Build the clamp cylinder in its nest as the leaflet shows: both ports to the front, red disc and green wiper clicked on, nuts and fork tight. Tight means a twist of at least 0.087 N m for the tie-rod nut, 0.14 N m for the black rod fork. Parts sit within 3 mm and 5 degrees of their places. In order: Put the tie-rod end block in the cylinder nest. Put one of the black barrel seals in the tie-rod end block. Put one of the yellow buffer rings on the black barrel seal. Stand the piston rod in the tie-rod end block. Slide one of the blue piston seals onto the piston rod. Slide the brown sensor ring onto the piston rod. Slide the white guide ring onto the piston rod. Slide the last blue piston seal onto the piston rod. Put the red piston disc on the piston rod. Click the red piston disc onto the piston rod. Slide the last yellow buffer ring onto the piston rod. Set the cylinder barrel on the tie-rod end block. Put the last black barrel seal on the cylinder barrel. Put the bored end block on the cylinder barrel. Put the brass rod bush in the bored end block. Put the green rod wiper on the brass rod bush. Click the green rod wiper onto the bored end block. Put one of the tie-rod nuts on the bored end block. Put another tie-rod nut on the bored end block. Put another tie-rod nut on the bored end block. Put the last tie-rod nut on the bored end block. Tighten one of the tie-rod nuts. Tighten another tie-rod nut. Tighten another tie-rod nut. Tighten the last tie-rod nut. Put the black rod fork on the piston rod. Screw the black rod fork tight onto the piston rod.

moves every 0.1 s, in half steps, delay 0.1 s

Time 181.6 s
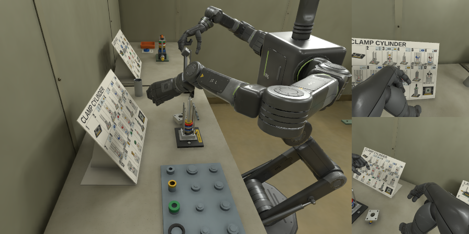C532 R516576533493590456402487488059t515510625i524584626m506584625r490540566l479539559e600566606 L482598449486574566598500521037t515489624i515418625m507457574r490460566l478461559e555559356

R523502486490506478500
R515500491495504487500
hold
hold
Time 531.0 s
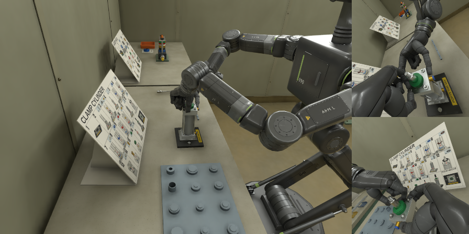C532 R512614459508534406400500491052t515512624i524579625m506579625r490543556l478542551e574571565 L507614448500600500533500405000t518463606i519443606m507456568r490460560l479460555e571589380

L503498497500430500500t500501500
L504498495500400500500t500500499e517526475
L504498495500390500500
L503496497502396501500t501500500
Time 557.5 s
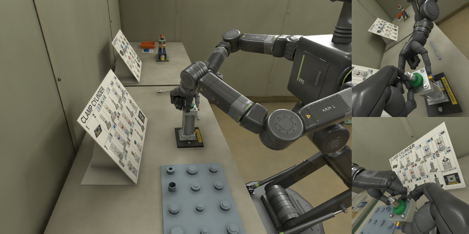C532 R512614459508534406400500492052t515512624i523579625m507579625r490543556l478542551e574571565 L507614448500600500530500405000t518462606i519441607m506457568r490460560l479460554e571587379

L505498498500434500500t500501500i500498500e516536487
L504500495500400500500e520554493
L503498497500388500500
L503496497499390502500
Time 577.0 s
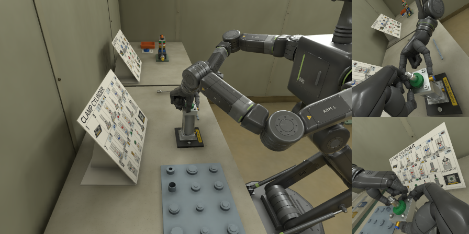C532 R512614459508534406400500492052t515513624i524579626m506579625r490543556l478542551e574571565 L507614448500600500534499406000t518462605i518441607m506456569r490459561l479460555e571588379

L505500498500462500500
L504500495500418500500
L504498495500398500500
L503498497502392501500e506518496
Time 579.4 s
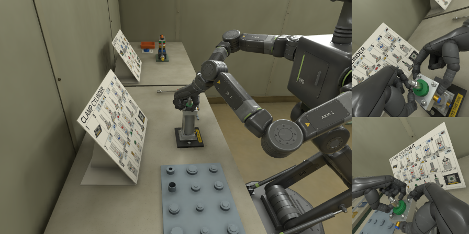C532 R512614459508534406400500492052t515513624i523579625m506579625r490543556l478542551e574571565 L507614448500600501594500466002t518465605i519440606m507457570r490459562l479460556e574596379

L502498496498484499500t501492497i501506498m499500500r499500500l501500500
L501498498500522500500t501492496i501507497m500500497r500500497l501499497
L501498498500556500500t501494497i501504498
L500498500500586500500t501493497i501505498m500500497r500500497l500500498
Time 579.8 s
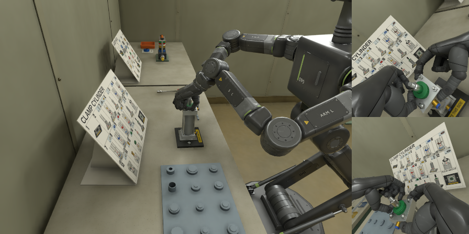C532 R512614459508534406400500492052t515513624i523579625m506579625r490543556l478542551e574571565 L507614448500600500595500469000t518463605i518441606m506457571r490460563l479460557e573595380

L500498500500604500500t501492496m500500497r500500497l500500498e498478480
L500498500500612500500i501507497m500500497l500500498
L501498503502610501500m500500498r500500498
L501498503502580501500t500496498i501503499m500500499r500499500
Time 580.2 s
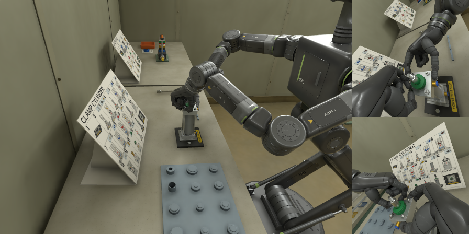C532 R512614459508534406400500492052t515513624i523579625m506579625r490543556l478542551e574571565 L507614448500600499552499415000t519463606i518441607m507457567r490460560l479460554e573591377

L504498502502538501500t499500500i501500500m500500502r500500501l500500501
L504500500500482500500t499501500i500499500m500500502
L503500497500430500500
L504500495499400502500e518526473
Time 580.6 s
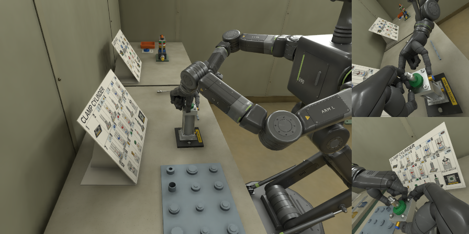C532 R512614459508534406400500492052t515513624i523579625m506579625r490543556l478542551e574571565 L507614448501600500540500408000t518464606i519441607m506457569r491460561l478460555e571589380

L504500495499388502500i500499500
L503498497500396500500i500499500
L503498497500408500500
L503498497499432502500t500501501i500503502m500500506r500500505l500501505
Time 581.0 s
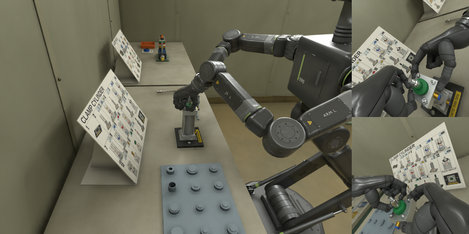C532 R512614459508534406400500492052t515513624i523579625m506579625r490543556l478542551e574571565 L507614448501600500591500458001t518464606i519440606m506457569r491460561l478460555e573593377

L503498499499462502500t500497499i500502500m500500505l500501504
L503498499500500500500m500500502r499499502l501500502
L501500498498538499500t500495498i500502498m500499498r499499499l501499499
L501500498498570499500i500502499m500500497r500500498l501499498
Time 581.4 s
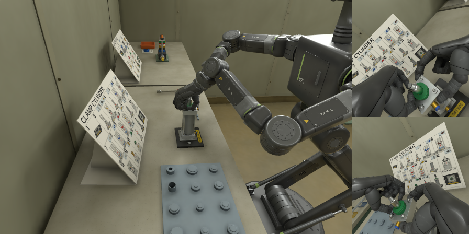C532 R512614459508534406400500492052t515513624i523579625m506579625r490543556l478542551e574571565 L507614448500600500597500475000t518464606i519441607m507457573r490460565l479461558e573594380

L501498498500594500500t500497499r500500498
L501500498502606501500l500500499e496478485
L500500500502610501500m500500499l500500499
L500498500502600501500
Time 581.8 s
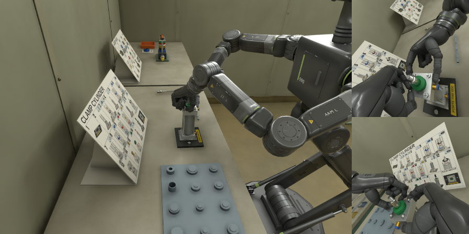C532 R512614459508534406400500492052t515513624i523579625m506579625r490543556l478542551e574571565 L507614448500600500562500421000t518463606i518441607m507457570r490459562l479460557e573591376

L502498501502566501500t500499500i500501500
L503500499502518501500t500500499i500499500m500500501r500500501l500500501
L503500497500458500500t500501500
L504500495498414499500e515526474
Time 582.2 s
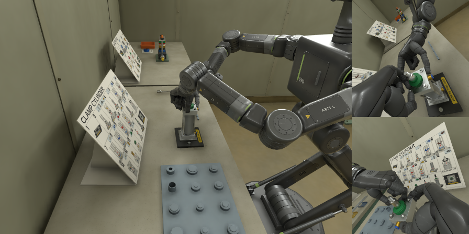C532 R512614459508534406400500492052t515513624i523579625m506579625r490543556l478542551e574571565 L507614448500600500533500406000t518464606i518441607m507457570r490459563l479460556e571588380

L504498495500394500500
L503498497502390501500
L503498497502400501500i500499501
L503498499500416500500
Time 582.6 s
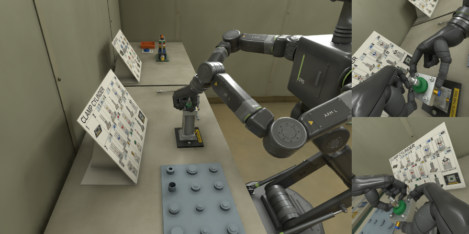C532 R512614459508534406400500492052t515513624i523579625m506579625r490543556l478542551e574571565 L507614447500600500587500450001t518464606i518440606m507457571r490459563l478460557e573592376

L503498499500446500500
L503498499499476502500
hold
hold
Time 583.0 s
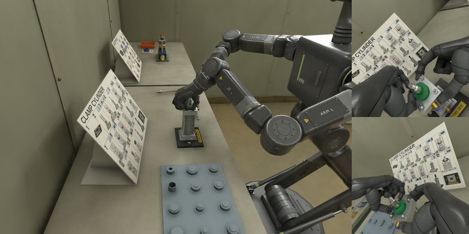C532 R512614459508534406400500492052t515513624i523579625m506579625r490543556l478542551e574571565 L507614447499600501598501481002t518465606i519440607m507457571r490459563l478460557e573593380

Lt500500499
Li499500499
Lt500501501i500503501m500500503r500500503l501501503
Li500504501
hold
L503500499501504498500t500499500i500501500
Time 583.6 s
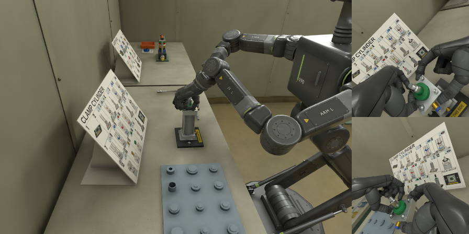C532 R512614459508534406400500492052t515513624i523579625m506579625r490543556l478542551e574571565 L507614447499600500598501480001t518466606i518442608m507457573r490460566l479461560e572593380

L503500499501518498500t500496498i500502498m500500499r500500499l500499499
L503500499500542500500t500495498i501503498m500500498r500500498l500500498
L503500499500560500500r500500497
L503498499500568500500t500497499m500500498l500500498
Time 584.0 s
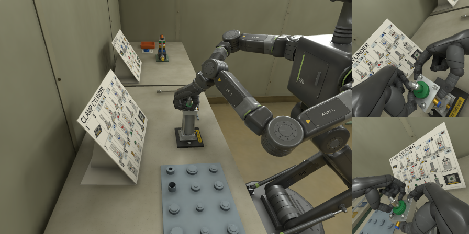C532 R512614459508534406400500492052t515513624i523579625m506579625r490543556l478542551e574571565 L507614448500600500593500462000t518464606i519442607m507457572r490459565l479461559e573593378

L503500499500570500500
L503500499500570500500t500497499i500504498r500500499
L503500499500570500500i500505498m500500499r500500499l500499499
L502500501500570500500t500496498m500500498r500499498
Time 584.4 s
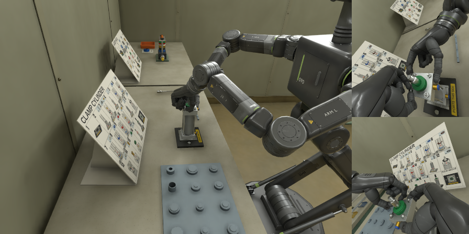C532 R512614459508534406400500492052t515513624i523579625m506579625r490543556l478542551e574571565 L507614448500600500564500423000t518463606i518442607m507457571r490460563l479461557e573591376

L502500501502560501500t500498499i501503499m500500499r500500499l500500499
L503500499502538501500t500499500i500501500m500500501r500500501l500501500
Lt499500500i500499500l500501501
Lt500501500i500498500
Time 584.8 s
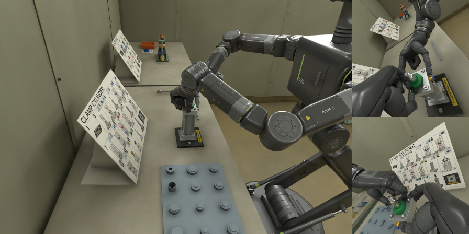C532 R512614459508534406400500492052t515513624i523579625m506579625r490543556l478542551e574571565 L507614448499600501534501406000t519464606i519442607m507457570r490459562l478461556e571589380

L502500496498484499500
L502500496498450499500t500501500
L504500495500420500500
L506500496502406501500i499499500
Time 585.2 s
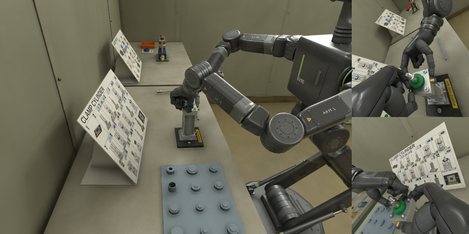C532 R512614459508534406400500492052t515513624i523579625m506579625r490543556l478542551e574571565 L507614448500600499553500415001t518465606i519441607m507457571r490459563l478461557e572590378

L503500497502402501500e504504495
L503498497500404500500i499498501
L503498497500416500500t499496501i500503502m499500503r500500503l501500502
L504498500500448500500
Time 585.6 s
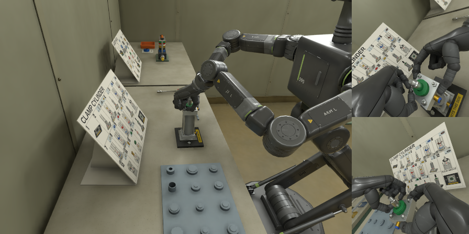C532 R512614459508534406400500492052t515513624i523579625m506579625r490543556l478542551e574571565 L507614447500600500594500466002t518465606i518440607m507457571r490459563l478461557e573591376

Li500504501l501500502
L503500499498504499500t500499499i500501499
L503502499498520499500t501498497i501503497m500500499r500500499l500500499
L501502498498542499500t501497497i501504497m500500498r500500498
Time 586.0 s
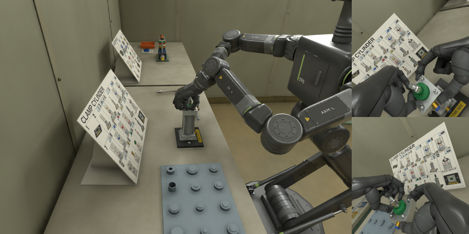C532 R512614459508534406400500492052t515513624i523579625m506579625r490543556l478542551e574571565 L507614448500600500598500478000t517464607i518442608m506457574r490459566l479461559e572592379

L501500498500560500500i501504499r500500497l500499498
L503498499500570500500m500500498
L503498499500570500500t500496499l500499498
L502500501500570500500i500505498m500500498r500500499
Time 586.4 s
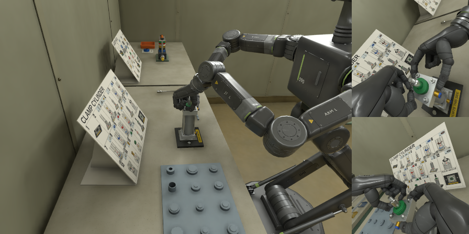C532 R512614459508534406400500492052t515512624i523579625m506579625r490543556l478542551e574571565 L507614447500600500581500441000t518463605i519442608m506457571r490459563l479460557e573591376

L502500501502570501500t500496498r500500498
L502500501502572501500t501495498i501506497
L502500501500562500500t500497498i501504498r500500499
L504500500500538500500t499499500i500501500m500500501r500500501
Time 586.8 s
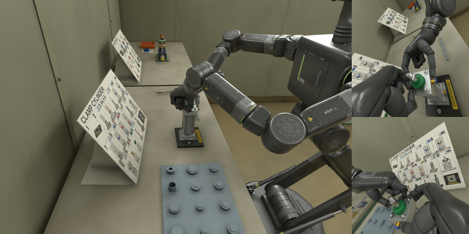C532 R512614459508534406400500492052t515513624i523579625m506579625r490543556l478542551e574571565 L507614448500600500545500411000t519463606i518442608m506457570r490459562l478460556e572589377

L504500500t499500500i500499500
Lt500501500i500498500
L503502497500486500500t500502500i500498500
L502500496500452500500
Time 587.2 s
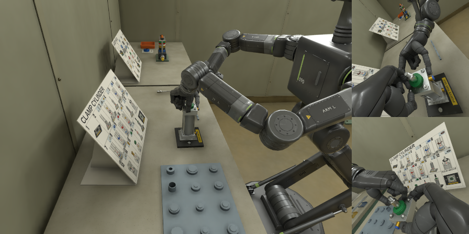C532 R512614459508534406400500492052t515513624i523579625m506579625r490543556l478542551e574571565 L507614448500600500536500407000t518464606i519441607m506457571r490459563l478460556e571588379

L504500495500422500500i499498500
L504500495500406500500i499498501
L503500497500404500500
L503500497500402500500
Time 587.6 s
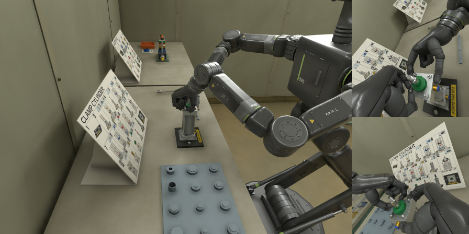C532 R512614459508534406400500492052t515513624i523579625m506579625r490543556l478542551e574571565 L507614448500600500578500437002t518466606i518440607m506457571r490459563l478460556e573590375

L503498497499414502500e492498525
L503498499499450502500
L503498499500482500500i500498502
hold
